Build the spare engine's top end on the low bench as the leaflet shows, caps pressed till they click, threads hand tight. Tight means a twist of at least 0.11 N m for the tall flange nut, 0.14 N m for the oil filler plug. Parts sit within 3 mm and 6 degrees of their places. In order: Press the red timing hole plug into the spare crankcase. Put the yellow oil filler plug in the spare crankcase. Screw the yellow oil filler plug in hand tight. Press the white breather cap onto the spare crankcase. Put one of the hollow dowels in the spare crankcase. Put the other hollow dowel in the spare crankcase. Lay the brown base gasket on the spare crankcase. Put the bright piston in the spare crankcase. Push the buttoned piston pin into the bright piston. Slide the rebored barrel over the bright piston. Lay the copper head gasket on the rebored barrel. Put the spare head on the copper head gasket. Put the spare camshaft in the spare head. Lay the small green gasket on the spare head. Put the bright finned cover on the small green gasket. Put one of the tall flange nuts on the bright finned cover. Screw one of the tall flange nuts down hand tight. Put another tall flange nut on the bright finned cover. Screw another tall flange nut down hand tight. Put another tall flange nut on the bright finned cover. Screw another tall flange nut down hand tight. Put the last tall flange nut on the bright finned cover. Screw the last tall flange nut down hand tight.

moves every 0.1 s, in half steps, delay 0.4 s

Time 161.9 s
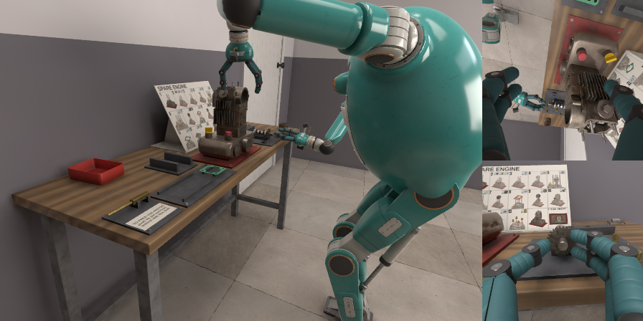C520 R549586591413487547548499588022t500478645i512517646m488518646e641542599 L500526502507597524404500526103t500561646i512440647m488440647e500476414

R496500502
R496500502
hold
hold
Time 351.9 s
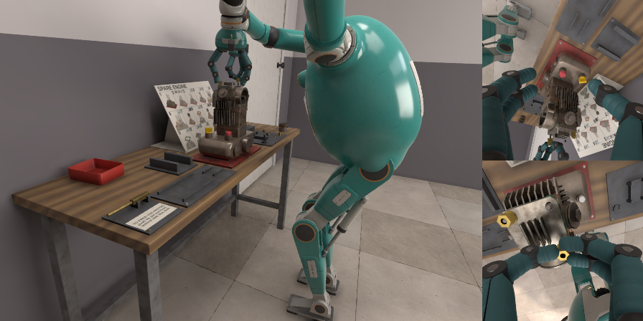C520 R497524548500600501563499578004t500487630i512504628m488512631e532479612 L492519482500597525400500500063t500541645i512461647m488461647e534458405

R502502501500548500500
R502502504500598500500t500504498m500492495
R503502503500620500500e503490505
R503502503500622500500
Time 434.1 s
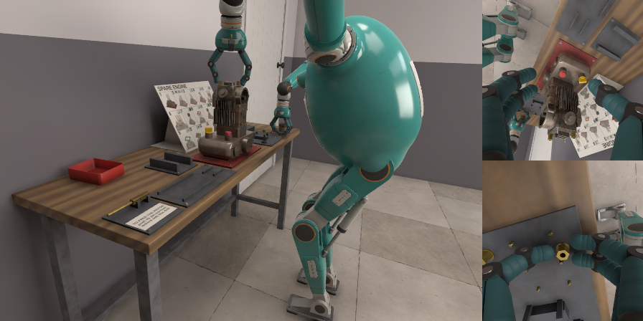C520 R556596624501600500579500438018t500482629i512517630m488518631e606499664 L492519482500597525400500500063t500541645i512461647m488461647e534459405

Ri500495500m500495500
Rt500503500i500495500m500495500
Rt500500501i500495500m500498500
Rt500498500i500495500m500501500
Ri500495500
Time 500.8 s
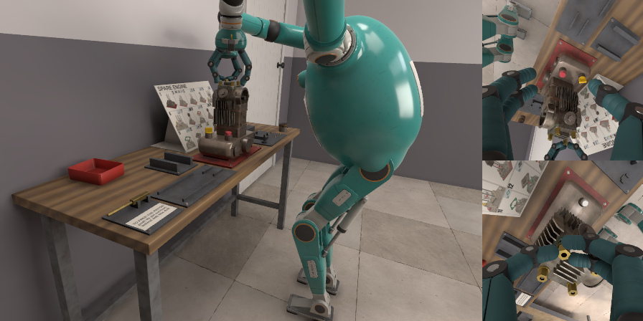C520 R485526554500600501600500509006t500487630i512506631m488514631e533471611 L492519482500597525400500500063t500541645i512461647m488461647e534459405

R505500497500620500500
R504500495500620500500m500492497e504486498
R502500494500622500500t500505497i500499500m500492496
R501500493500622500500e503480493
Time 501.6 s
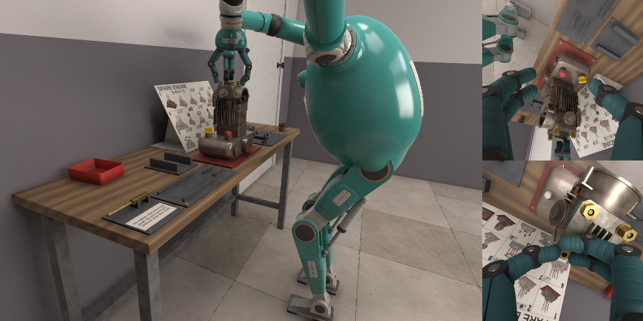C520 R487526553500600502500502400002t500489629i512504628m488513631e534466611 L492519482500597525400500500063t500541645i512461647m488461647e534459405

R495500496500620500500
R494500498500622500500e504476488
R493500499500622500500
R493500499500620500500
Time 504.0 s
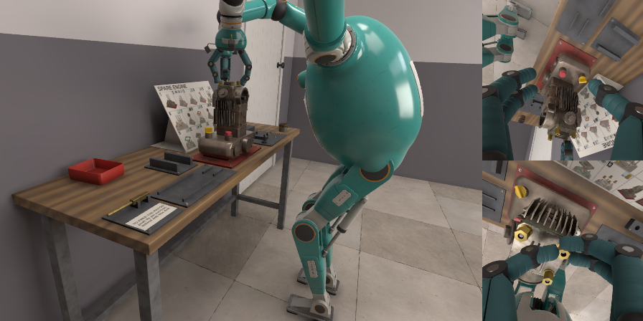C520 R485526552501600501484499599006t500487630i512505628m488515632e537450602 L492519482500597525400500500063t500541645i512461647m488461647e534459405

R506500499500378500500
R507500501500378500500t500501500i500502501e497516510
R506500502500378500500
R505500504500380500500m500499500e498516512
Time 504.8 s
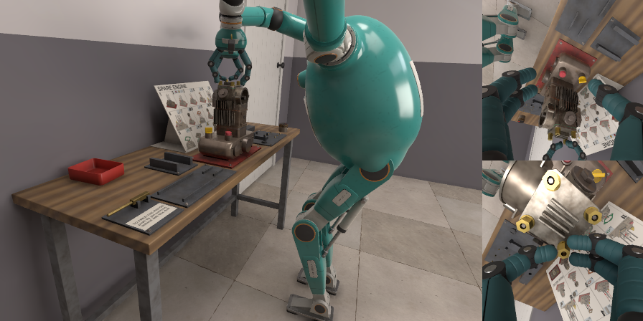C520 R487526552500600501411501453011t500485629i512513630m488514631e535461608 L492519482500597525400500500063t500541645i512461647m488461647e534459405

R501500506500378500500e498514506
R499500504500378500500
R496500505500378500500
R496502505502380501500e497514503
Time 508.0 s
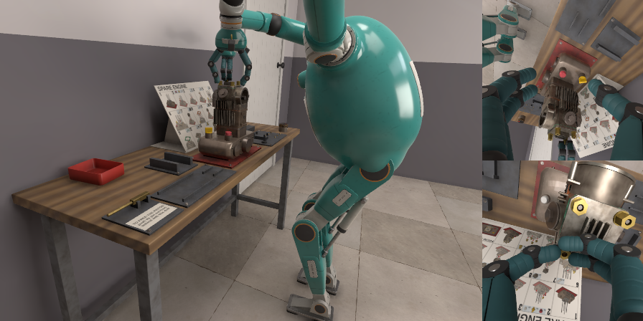C520 R487526553501600502478502402002t500489629i512504628m488514631e534465610 L492519482500597525400500500063t500541645i512461647m488461647e534459405

R493500497500622500500e504478488
R493500499500620500500e505480491
R492502501500622500500
R493502502500622500500e503482490
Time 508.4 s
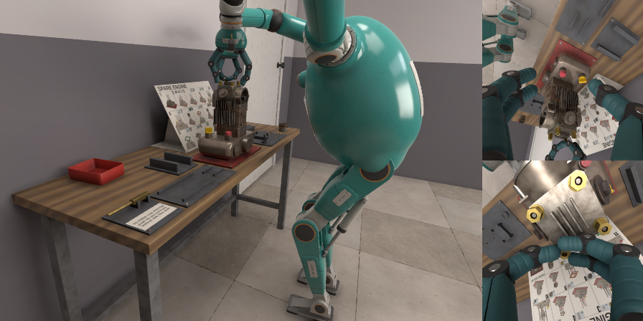C520 R487526552501600501406501466002t500489629i512503628m488513631e535460608 L492519482500597525400500500063t500541645i512461647m488461647e534459405

R493502502500622500500
R493502505500620500500e507476488
R495502506500620500500e509474489
R497500507502622501500e508478491
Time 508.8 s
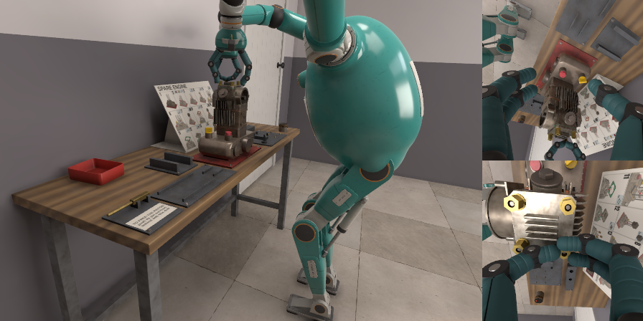C520 R486526551501600501409500542001t500489630i512502628m488513631e535458606 L492519481500597525400500500063t500541645i512461647m488461647e534459405

R498500509502620501500e509476489
R499500507500612500500e510474488
R501500506500572500500
hold
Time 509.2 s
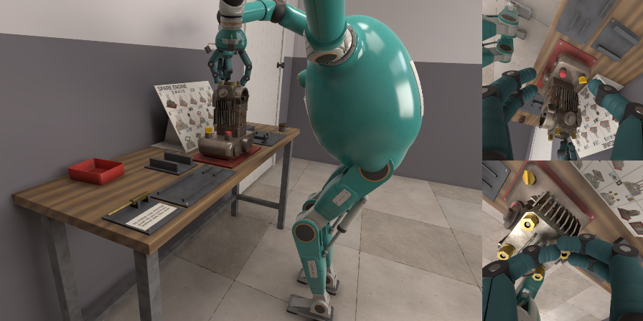C520 R485526552501600501476499597001t500489630i512502628m488513632e536453603 L492519481500597525400500500063t500541645i512461647m488461647e534458405

R499502502500504500500
hold
R499500502500498500500t500505498m500494497
R500500500500488500500t500502499m500498499
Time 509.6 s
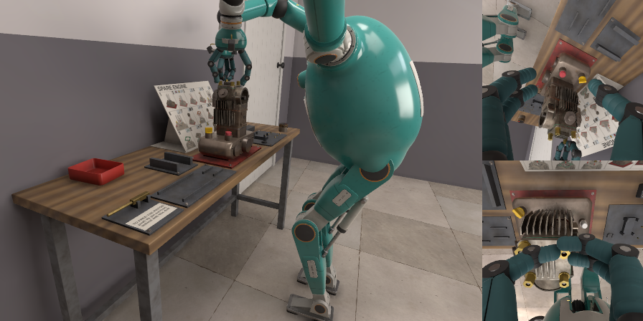C520 R485526553500600501540499592001t500489630i512502628m488513632e538448601 L492519481500597525400500500063t500541645i512461647m488461647e534459405

R500500500500470500500t500499500i500501500m500501500
R501500498500434500500t500497500i500502500m500502500
R501500496500398500500t500496500i500504500m500504500e493522512
R502502494500382500500t500496500i500504500m500504500
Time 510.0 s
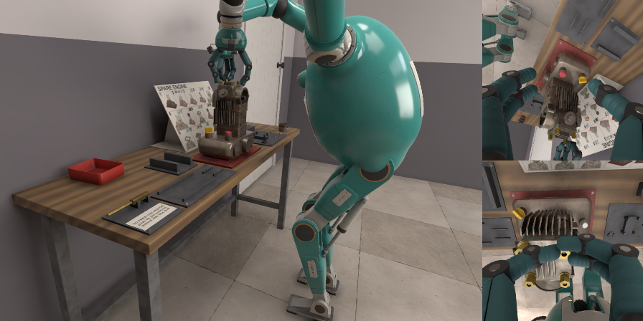C520 R485526553500600501539499592001t500489630i512502628m488513632e538448601 L492519481500597525400500500063t500541645i512461647m488461647e534459405

R502500494500380500500m500501500e492522509
R504500495500380500500t500499499i500506501m500498499
R505500497500378500500i500506502
R504500498500378500500t500501500i500506502e495518509
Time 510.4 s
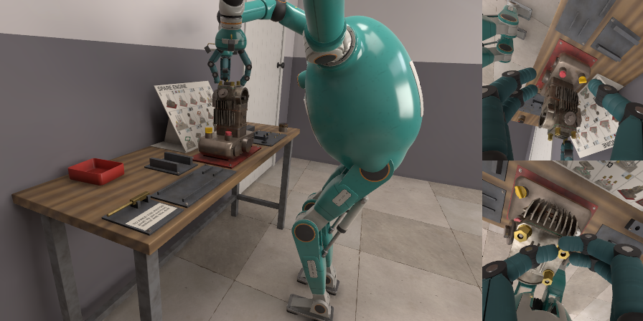C520 R485526553500600501484499599007t500486630i512505628m488515632e537451603 L492519482500597525400500500063t500541645i512461647m488461647e534459405

R504500498500380500500t500501500
R506500499500380500500m500499500
R506502502500380500500e497520513
R505500504500380500500
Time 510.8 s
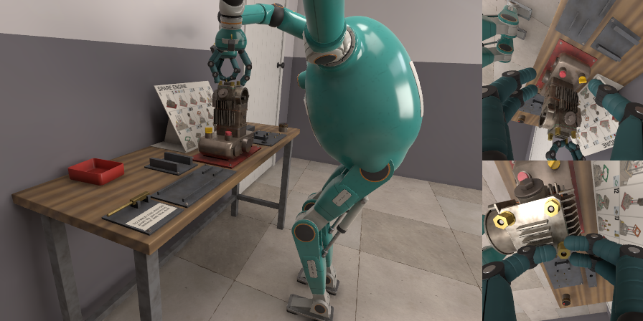C520 R486526552500600501408500540011t500484629i512511630m488515631e535457606 L492519482500597525400500500063t500541645i512461647m488461647e534459405

R506500502500378500500e498514509
R505500504500378500500
R503500505500380500500
R501502506500380500500e498518509
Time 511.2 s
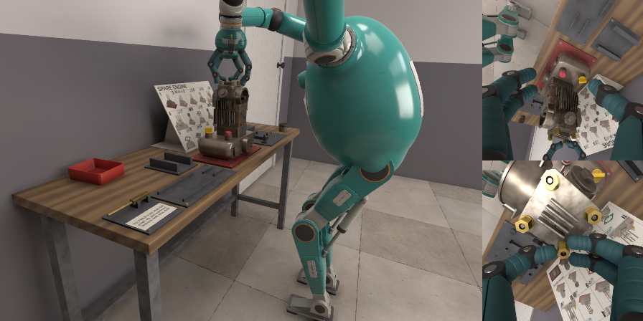C520 R487526552500600501411501454011t500485629i512513630m488514631e535461608 L492519482500597525400500500063t500541645i512461647m488461647e534459405

R498500506500378500500
R498500506500378500500e499510504
R499502504500378500500
R496500505502378501500
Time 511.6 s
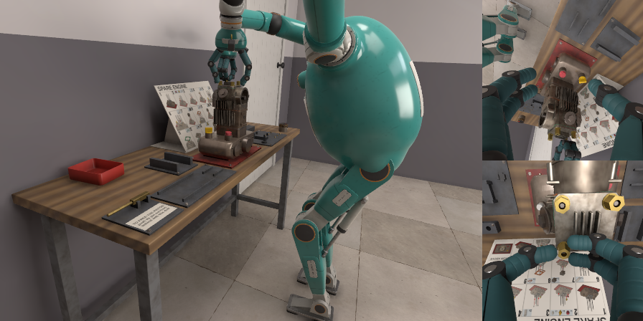C520 R487526553500600501480501402011t500485629i512513630m488514631e534465611 L492519482500597525400500500063t500541645i512461647m488461647e534459405

R496500505502378501500
R495500503500380500500e499510502
R494500501500380500500
R493500499500380500500
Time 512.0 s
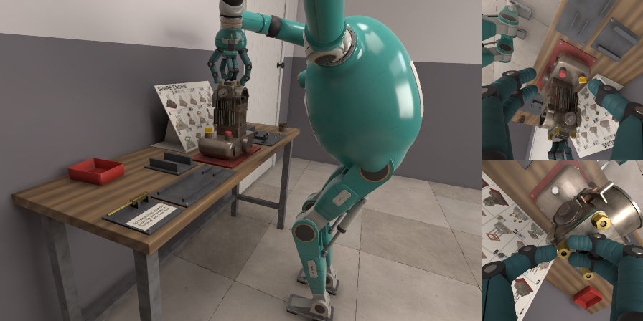C520 R487526554500600501556500417011t500485629i512513630m488514631e534467611 L492519482500597525400500500063t500541645i512461647m488461647e534459405

R494502498500388500500e495508493
R497500500500428500500
hold
R500500500500496500500
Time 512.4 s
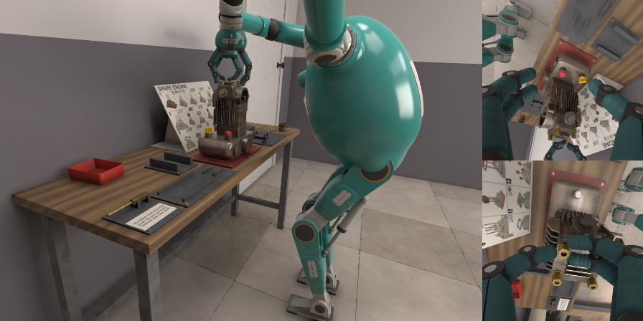C520 R486526554500600501600500502011t500485629i512513630m488514631e533472611 L492519482500597525400500500063t500541645i512461647m488461647e534459405

R500500500
Rt500504500i500497501m500495500
R500500500500504500500t500505500i500496501
R500500500500506500500i500495500m500499500
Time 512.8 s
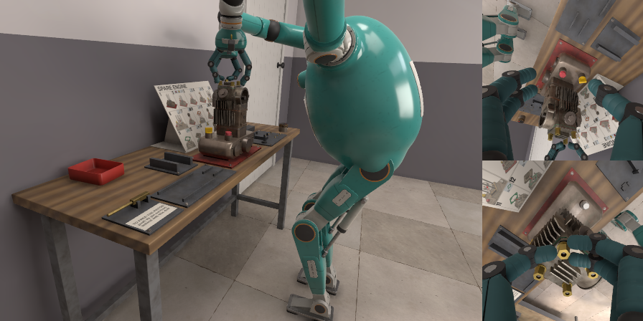C520 R485526554500600501594499534011t500485629i512513630m488514631e533472611 L492519482500597525400500500063t500541645i512461647m488461647e534459405

R500500500500512500500t500499500i500495500m500500499
R502502501500526500500i500495500
R504502501500562500500t500501499i500500499m500497499
R504502501500598500500t500504498i500499498m500495498
R506500499500616500500t500506497i500499498m500494498e501486498
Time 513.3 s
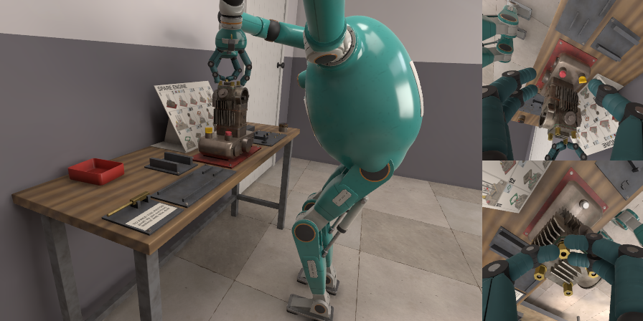C520 R485525554500600501595499531006t500488630i512509631m488513632e533472611 L492519482500597525400500500063t500541645i512461647m488461647e534459405

R504500498500620500500i500498498m500494497
R505500497500622500500t500506497i500498499m500493497e503482497
R504502495500622500500i500498499
R504500495500622500500m500492496
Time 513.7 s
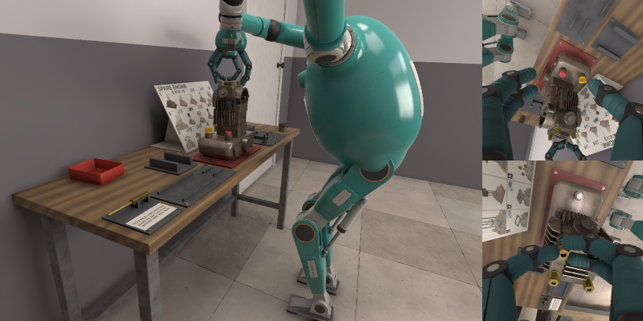C520 R486526554500600501598500478004t500488629i512507629m488513631e533472612 L492519482500597525400500500063t500541645i512461647m488461647e534459405

R502500494500620500500e502482494
R499502494498620499500t500506497i500499500
R499500494500622500500
R497500495500622500500e502480488
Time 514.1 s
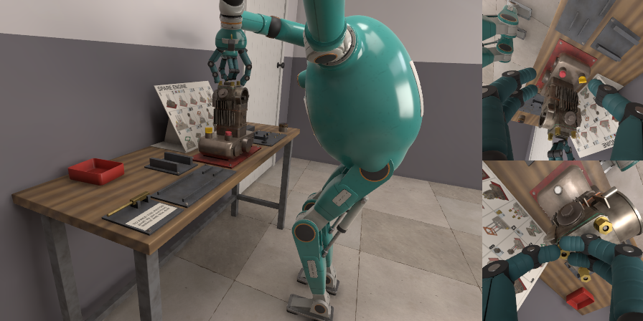C520 R487526554500600501543501410003t500489629i512505628m488513631e534468611 L492519482500597525400500500063t500541645i512461647m488461647e534459405

R497502495500622500500
R495502496500620500500
R495502496498620499500e502482488
R494502498500620500500
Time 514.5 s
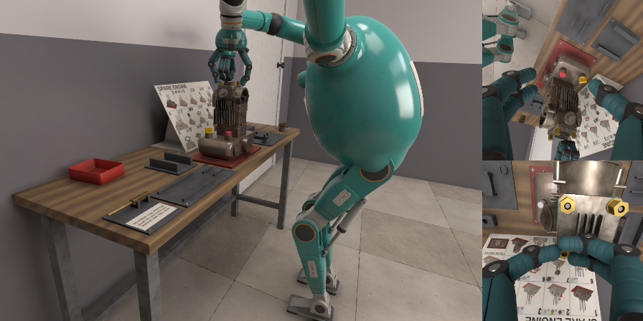C520 R487526552500600501447501415002t500489629i512504628m488513631e534463609 L492519482500597525400500500063t500541645i512461647m488461647e534459405

R493502499500622500500
R492502501500622500500e502484491
R493502502500622500500
R495502503500620500500e506478489
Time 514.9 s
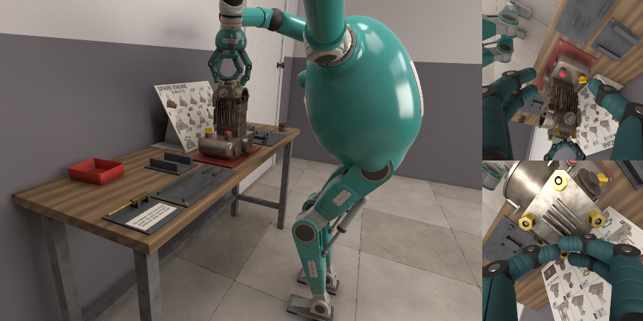C520 R487526551501600501403501477002t500489630i512504628m488513631e535461608 L492519482500597525400500500063t500541645i512461647m488461647e534459405

R493502505500620500500
R495500506502622501500
R497500507502622501500e509474489
R499502507500620500500e512470489
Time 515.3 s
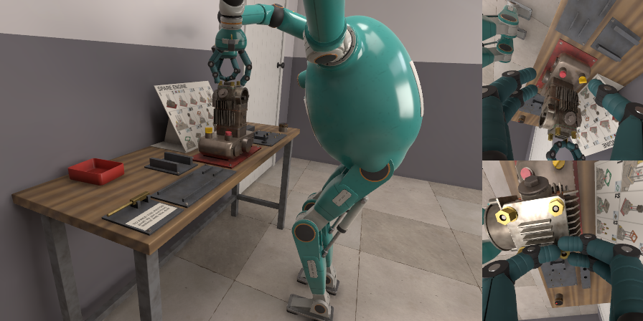C520 R485526551501600501421500561002t500489630i512503628m488513631e535457605 L492519482500597525400500500063t500541645i512461647m488461647e534459405

R499502507500612500500
R501500506500570500500
R500500503500526500500
hold
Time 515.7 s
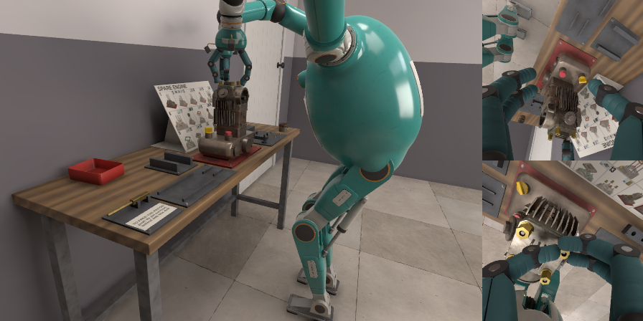C520 R485526553501600501498499600002t500489630i512503628m488513631e537452603 L492519481500597525400500500063t500541645i512461647m488461647e534459405

hold
R500500500500488500500t500504497m500493497
R500500500500470500500t500502499m500498499
R500500497500434500500t500499500i500501500m500501500e498510506
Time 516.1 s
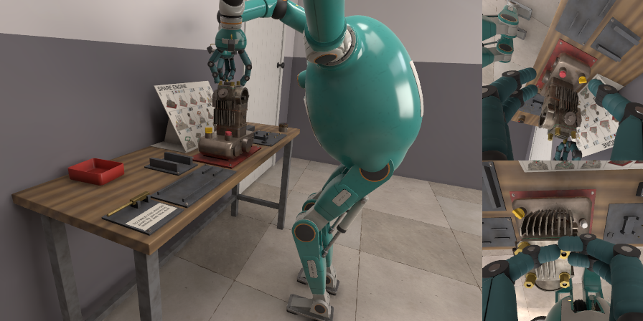C520 R485526553501600501540499592002t500489630i512503628m488513631e538449602 L492519482500597525400500500063t500541645i512461647m488461647e534459405

R501500496500400500500t500498500i500502500m500503500
R502502494500382500500t500496500i500504500m500504500
R504500495500378500500e494522513
R504500495500378500500i500504500m500501500
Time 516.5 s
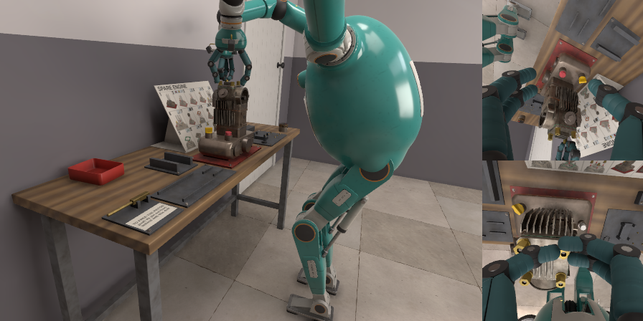C520 R484526553501600501516499599002t500488630i512504628m488513631e537450602 L491519482500597525400500500063t500541645i512461647m488461647e534459405

R504498495500380500500i500505501m500499500e495518509
R505502497500380500500i500505502m500498500
R506500499500378500500i500504502e495518509
R507500501500380500500i500503502
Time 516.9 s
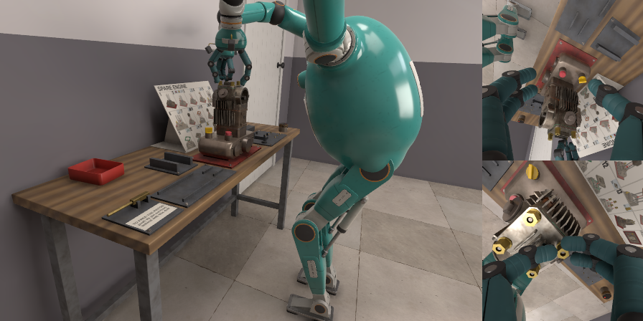C520 R485526552500600501443499582009t500485630i512507628m488516631e536454604 L491519482500597525400500500063t500541645i512461647m488461647e534459405

R506498499500380500500t500501500
R506500502500380500500e497518510
R505502504500380500500i500501500m500499499
R503500505500380500500e498514509
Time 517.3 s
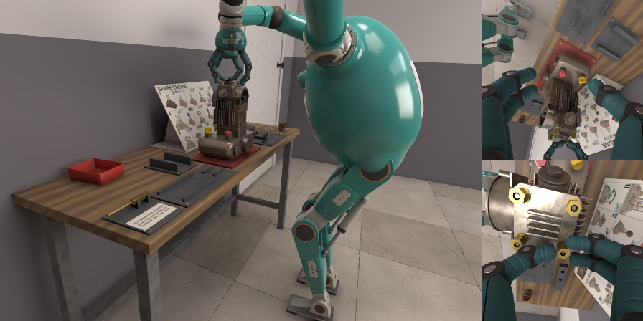C520 R486526552500600501400500507011t500485630i512512630m488515631e535459606 L492519482500597525400500500063t500541645i512461647m488461647e534459405

R502500504501378498500
R501500506501378498500
R499502504500378500500e498516506
R498502506500380500500
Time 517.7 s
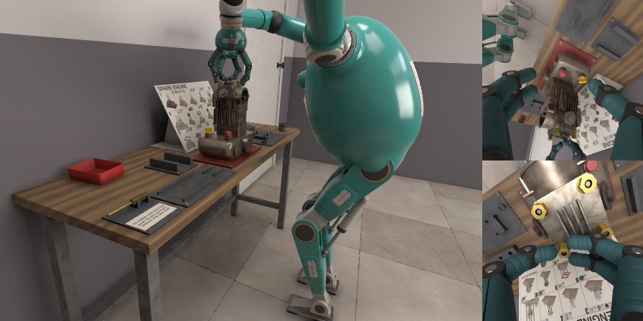C520 R487526552500600501431501427011t500485630i512513631m488514631e534463609 L492519482500597525400500500063t500541645i512461647m488461647e534459405

R498500506500378500500
R497502503500378500500e497514503
R495500503500378500500
R495498503500380500500
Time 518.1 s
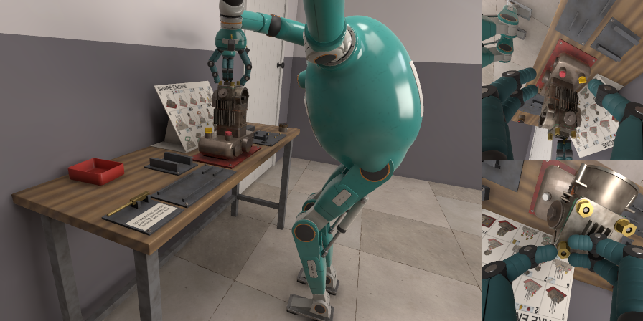C520 R487525553500600501514501401011t500485630i512514630m488514630e534467611 L491519482500597525400500500063t500541645i512461647m488461647e534459405

R496500502500380500500e497512500
R494500501500380500500
R494500498500386500500
R496500499500428500500e498502496
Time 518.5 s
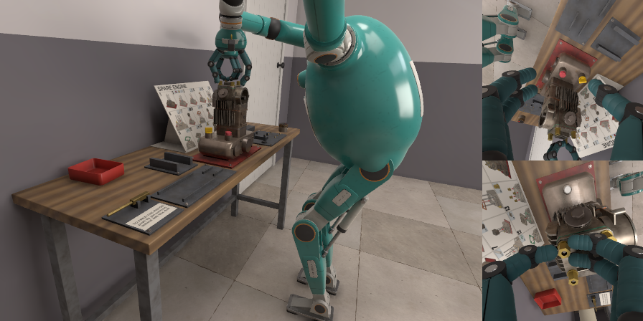C520 R486526554500600501586500449011t500485630i512514630m488514630e533470611 L492519482500597525400500500063t500541645i512461647m488461647e534459405

R498500499500472500500
R500500500
hold
hold
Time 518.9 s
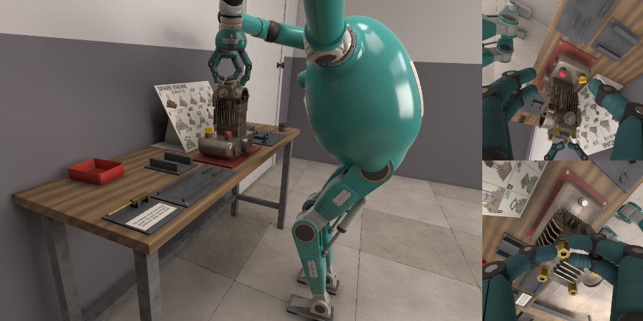C520 R485526554501600501596499529011t500485630i512514630m488514630e533473611 L492519482500597525400500500063t500541645i512461647m488461647e534459405

hold
R500500500502504501500t500505499i500495500m500495500
R500500500502508501500
R500500500500512500500t500505500i500495500m500501500
R500500500500524500500t500499500i500495500m500501500
